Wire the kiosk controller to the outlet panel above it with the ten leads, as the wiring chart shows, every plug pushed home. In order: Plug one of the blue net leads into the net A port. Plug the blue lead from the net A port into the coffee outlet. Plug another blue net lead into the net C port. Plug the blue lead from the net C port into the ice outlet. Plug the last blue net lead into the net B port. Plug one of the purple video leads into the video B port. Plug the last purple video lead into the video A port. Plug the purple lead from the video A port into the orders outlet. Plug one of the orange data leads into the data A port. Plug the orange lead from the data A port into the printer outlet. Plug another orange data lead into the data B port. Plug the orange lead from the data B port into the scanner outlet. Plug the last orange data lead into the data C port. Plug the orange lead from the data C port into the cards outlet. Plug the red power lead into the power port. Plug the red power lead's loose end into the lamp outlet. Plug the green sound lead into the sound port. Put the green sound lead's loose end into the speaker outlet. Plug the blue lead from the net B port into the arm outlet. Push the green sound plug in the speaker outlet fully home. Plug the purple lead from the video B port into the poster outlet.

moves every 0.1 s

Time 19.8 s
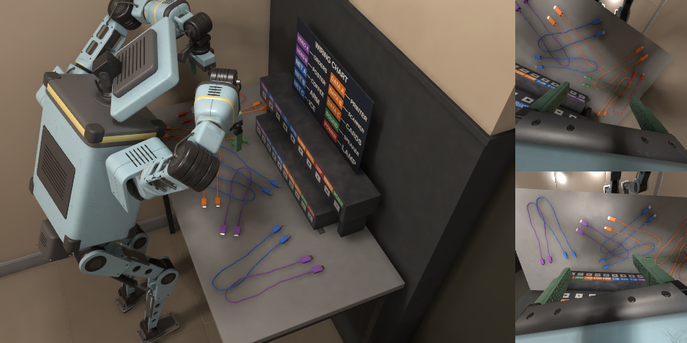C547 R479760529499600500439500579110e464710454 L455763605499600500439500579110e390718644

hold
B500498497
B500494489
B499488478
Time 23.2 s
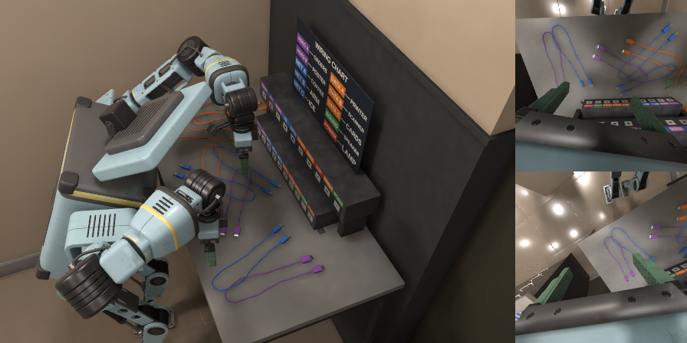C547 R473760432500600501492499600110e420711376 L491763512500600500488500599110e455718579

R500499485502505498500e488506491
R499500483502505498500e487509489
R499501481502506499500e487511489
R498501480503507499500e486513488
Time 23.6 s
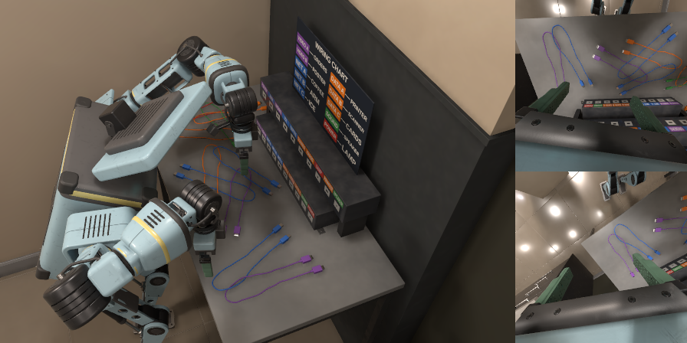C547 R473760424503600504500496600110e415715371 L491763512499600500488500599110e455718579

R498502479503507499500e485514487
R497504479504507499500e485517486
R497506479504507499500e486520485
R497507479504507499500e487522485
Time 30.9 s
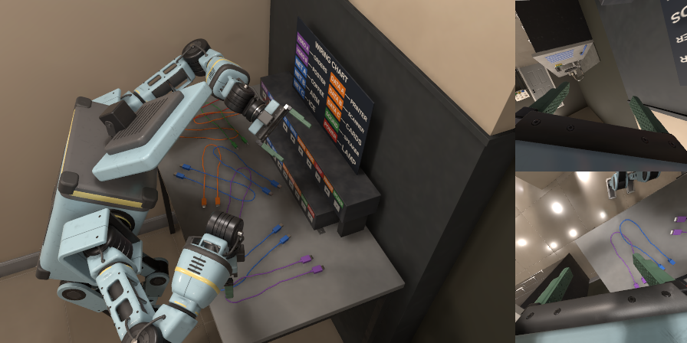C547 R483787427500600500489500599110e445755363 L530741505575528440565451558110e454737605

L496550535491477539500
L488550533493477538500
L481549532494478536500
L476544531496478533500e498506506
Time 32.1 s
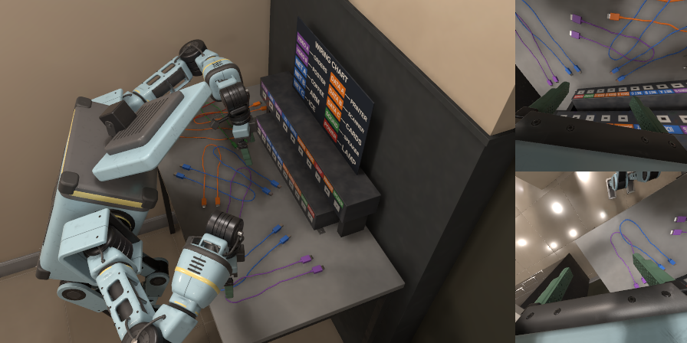C547 R483787427500600500489500599110e445755363 L496784540520597490503510599110e450743614

L475507515505491514500e499502502
L479506513505492511500e501505501
L482504511504494509500
L486502509503496508500
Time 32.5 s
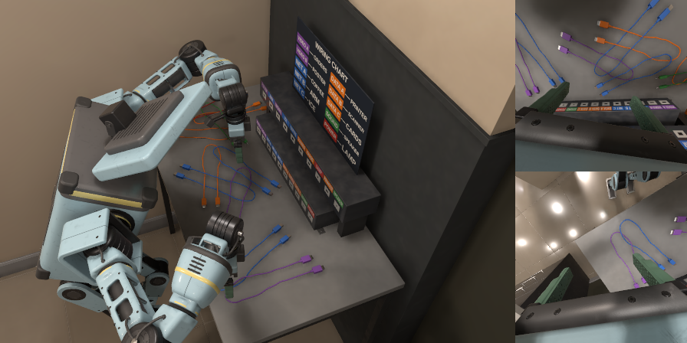C547 R483787427500600500489500599110e445755363 L487786546505600497491503600110e450744615

L489501507503497506500
L493501504502498504500
hold
hold
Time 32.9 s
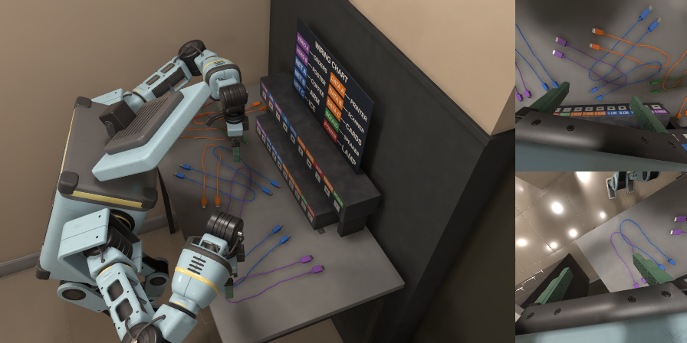C547 R483787427500600500489500599110e445755363 L484787548500600500489500599110e449744615

L508508503501505498460
L517518506503512495460
L526528508503518492460
L533534509503522490460
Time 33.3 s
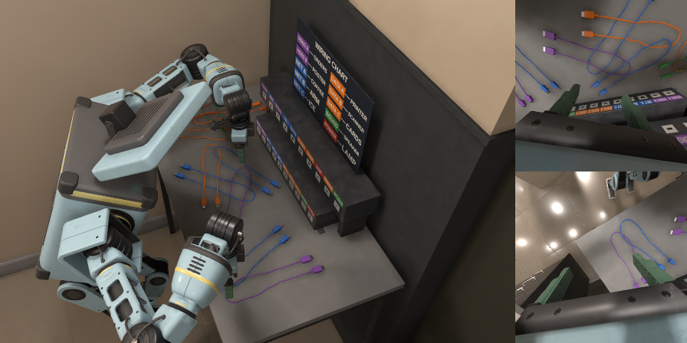C547 R483787427500600500489500599110e445755363 L492796550508600502509497600068e450748616

L536538511502524489460
L537538511501525488469
L537539511500525488500
L537538509499525488500
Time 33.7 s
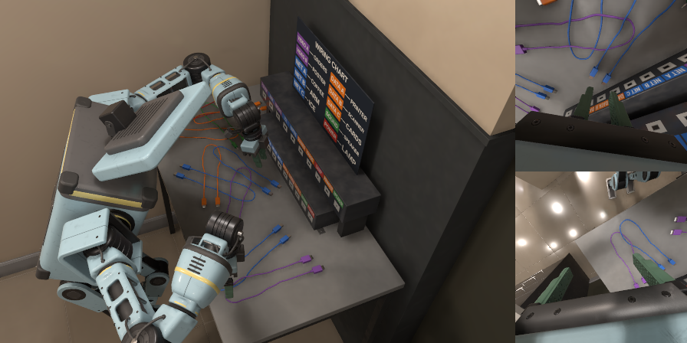C547 R483787427500600500489500599110e445755363 L508813555525597497544492589030e450759619

L534538508499523489500e495521507
L529538507498519491500e496519505
L518532505498512494500
L508524503499506497500
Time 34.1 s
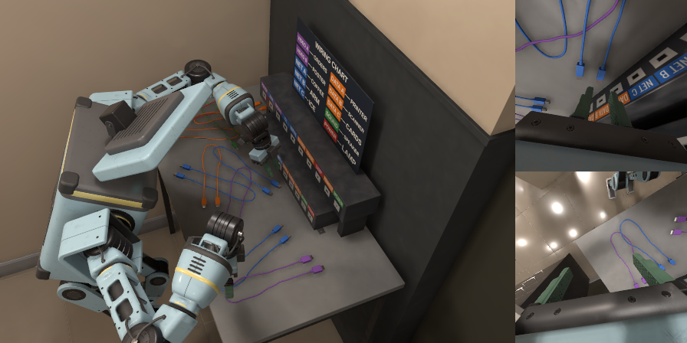C547 R483787427500600500489500599110e445755363 L518828557533594488563488577030e449768621

L503512500
L500505500500500499500
hold
L500500500
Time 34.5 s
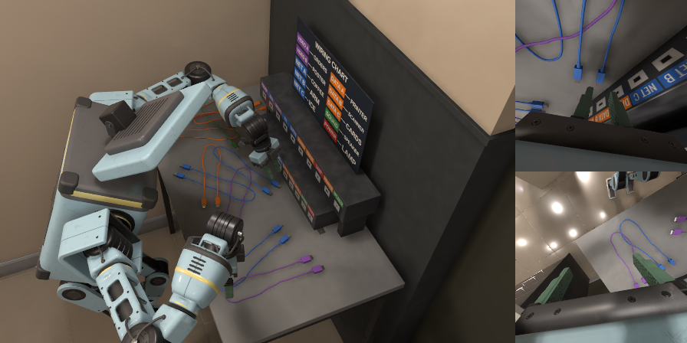C547 R483787427500600500489500599110e445755363 L519830557534593487563487576030e449770621

L500501500500500500496
L500508500
L500517501
L500523501
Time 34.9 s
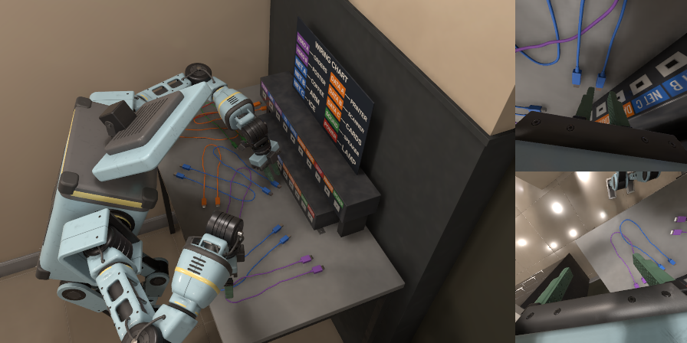C547 R483787427500600500489500599110e445755363 L519835557534593487563488576026e449772621

L500524501
L501521501
L500516501
L500509500
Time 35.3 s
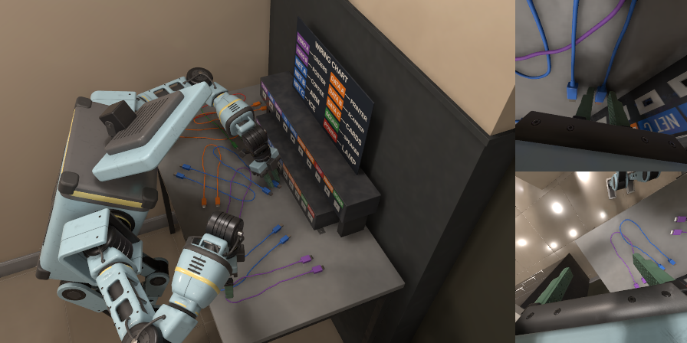C547 R483787427500600500489500599110e445755363 L519843558534593487563488576026e449776620

hold
hold
hold
L500501500500500500475
hold
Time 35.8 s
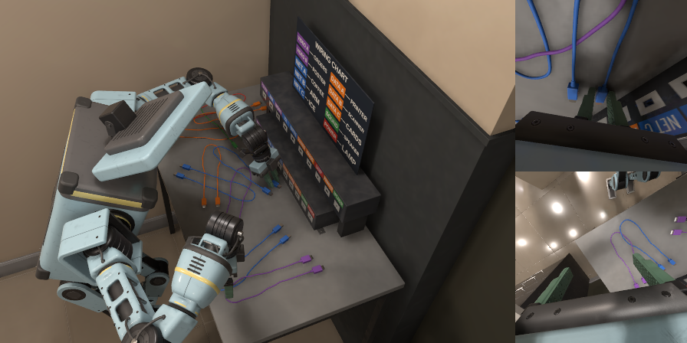C547 R483787427500600500489500599110e445755363 L519843557534593487564488576016e449777620

hold
hold
hold
hold
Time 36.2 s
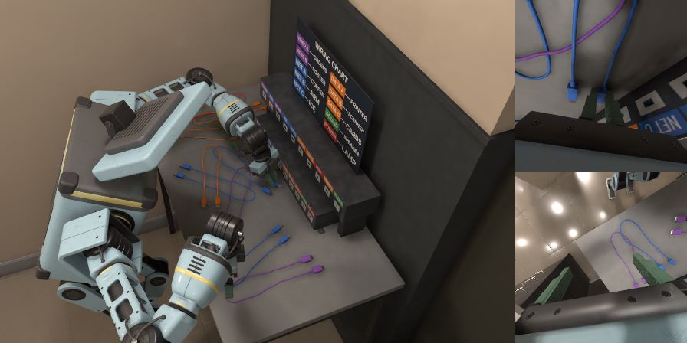C547 R483787427500600500489500599110e445755363 L519843557534593487564488576015e449777620

L500488500e500491501
L499475501500499500500
L492466507499493501500
L483466514498485501500
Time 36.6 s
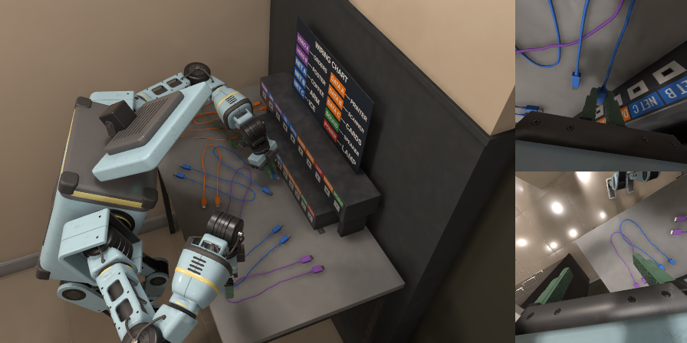C547 R483787426500600500489500599110e445755363 L516832559534593489558489581015e447772622

L475476523497476502500
L471492530497469503500e476494519
L474500535496466502500e475497518
L478501537496465502500e475500516
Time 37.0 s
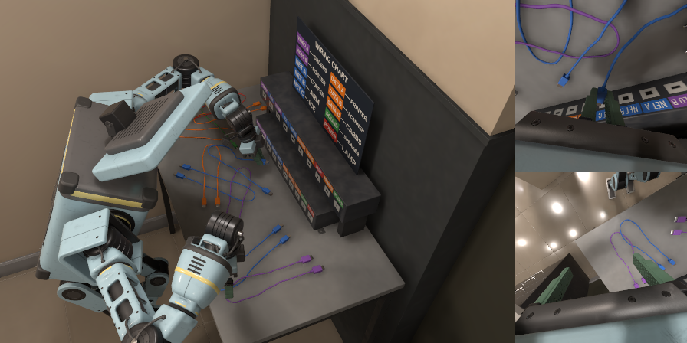C547 R483787427500600500489500599110e445755363 L505828573534594500515495599015e437769630

L477501537496465502500e475501515
L478501536496467500500e475500513
L486509533497472500500
L496514528498478500500
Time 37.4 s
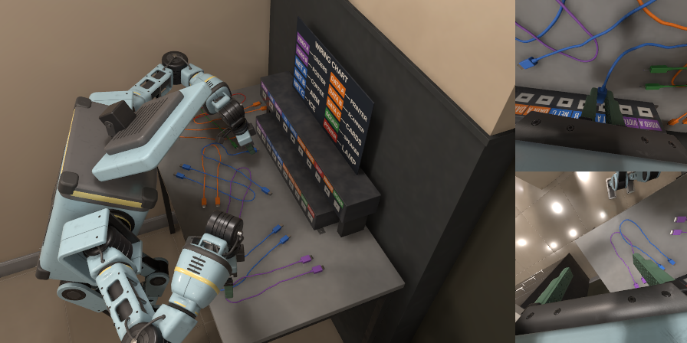C547 R483787427500600500489500599110e445755363 L498830588531594510469500595015e426770636

L506518519499487500500
L512516510499495500500
L509509503
hold
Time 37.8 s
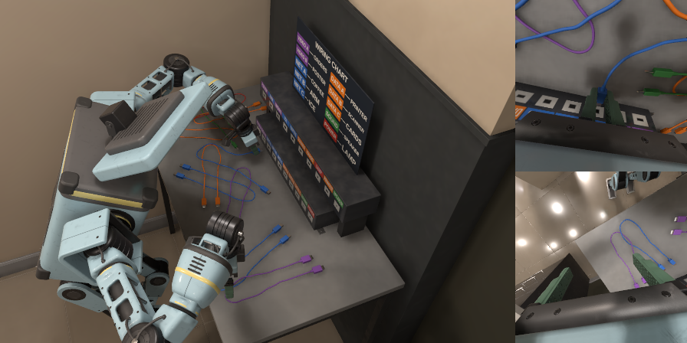C547 R483787427500600500489500599110e445755363 L501835592530595512462501592015e427772636

hold
L499500500
hold
L501500501
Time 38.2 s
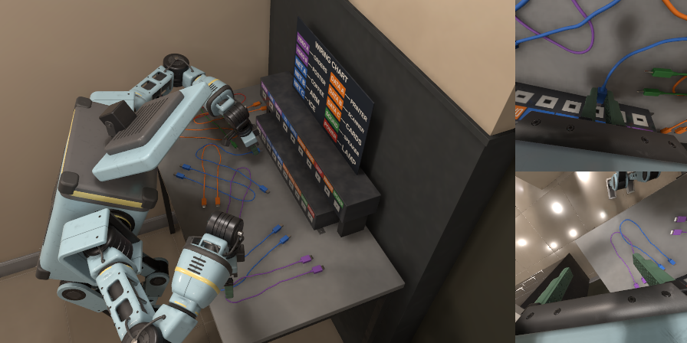C547 R483787427500600500489500599110e445755363 L501835592530595512462501593015e427772636

L508500504
L515500507501500501500
L514501507
L509500504
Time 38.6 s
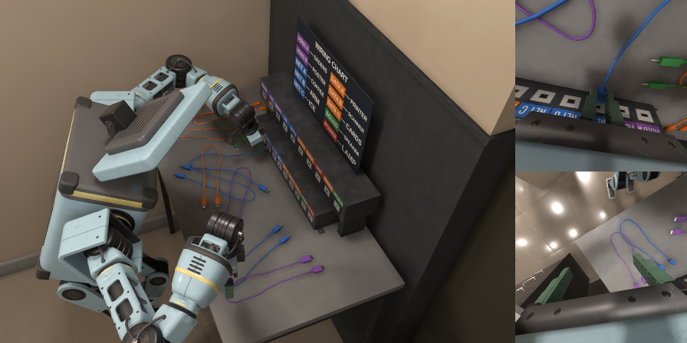C547 R483787427500600500489500599110e445755363 L506836595529595513462499592015e429772634

L507500503
L507500503
L509500504
L510500504
